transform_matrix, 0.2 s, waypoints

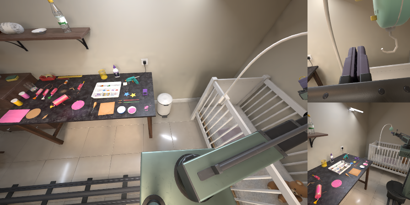R 427 -673 514, 97 3 25, 3 -100 0, 2. Base. Camera 30 166 873, 62 -3 -78, -5 -100 0
matrix: -0.248 0.035 0.968 0.427 -0.013 -0.999 0.032 -0.673 0.969 -0.004 0.248 0.514; gripper: 0.002
base: 0.000 0.000 0.000

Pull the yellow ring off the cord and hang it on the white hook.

matrix: -0.247 0.034 0.969 0.432 -0.013 -0.999 0.032 -0.682 0.969 -0.005 0.247 0.514; gripper: 0.000
